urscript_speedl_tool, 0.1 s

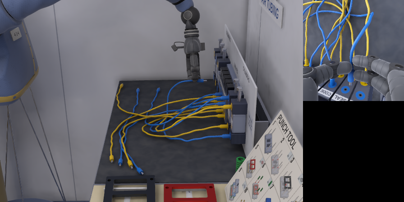R 155 685 1754, 4 94 -35, 2 35 94, 1, tips 0 -14 160, 15 7 161, -15 11 160. Base. Camera 821, -1 40 92, 100 3 0

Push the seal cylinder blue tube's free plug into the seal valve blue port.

speedl(in_tool([-0.087, -0.040, 0.091, 0.00, 0.00, 0.00]), a=5)
rq_move(255)
set_thumb([0.000, 0.000, 0.000])
set_index([0.000, 0.000, 0.000])
set_middle([0.000, 0.009, 0.005])
set_base([0.000, 0.000, 0.00])
